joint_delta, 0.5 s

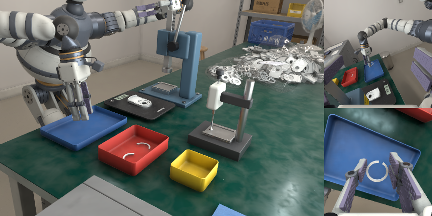R joints -28 115 -119 108 98 78 19, 454 -319 71, 21 3 -98, 36 -93 5, 42. L joints 143 64 80 102 4 -64 87, 367 103 332, -19 -98 -8, -92 20 -32, 120. Torso joints 348. Camera 1017 -837 424, -46 79 -41, 84 53 7

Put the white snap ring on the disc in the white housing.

R466582545544530427446499
